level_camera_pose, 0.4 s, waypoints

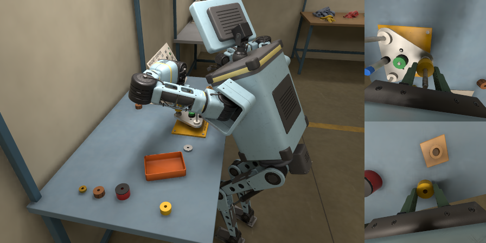R 243 749 1495, 1 100 0, 31 0 95, 40. L -27 658 1129, 0 100 0, -92 0 38, 40. Base. Camera 774, -1 56 83, 100 1 0
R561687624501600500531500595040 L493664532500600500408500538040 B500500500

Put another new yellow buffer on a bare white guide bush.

R561687624501600500531500595030 L493669532500600500408500538031
